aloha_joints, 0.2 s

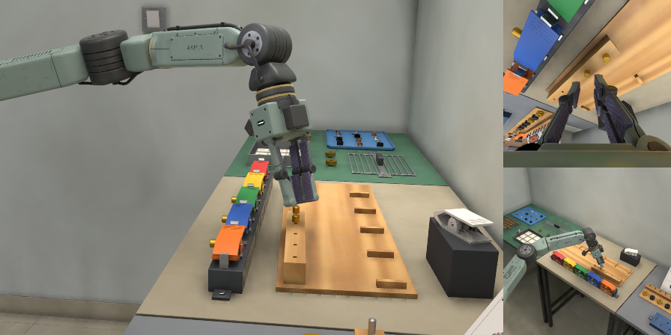R joints -3 103 95 55 -109 -73 14, 863 -360 92, 15 -33 -93, 91 41 0, 24. Torso joints 610. Base. Camera 584 -1163 350, 24 94 -25, 97 -24 1
[-0.049, 1.806, 1.658, 0.957, -1.903, -1.278, 0.249, 0.20, 0.610, 0.000, 0.000, 0.000]

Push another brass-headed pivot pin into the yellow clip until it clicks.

[-0.053, 1.793, 1.660, 0.967, -1.892, -1.266, 0.246, 0.20, 0.610, 0.000, 0.000, 0.000]
